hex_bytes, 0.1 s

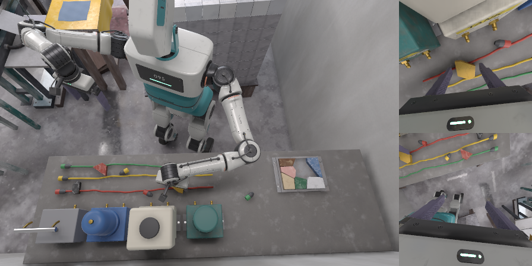R -421 795 480, 0 100 0, -93 0 37, 128. L -93 1066 192, 0 100 0, -98 0 21, 84. Camera 1120, 1 92 40, 100 -2 0

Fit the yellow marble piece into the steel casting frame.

8007FF80080080080000080080283680080080057E
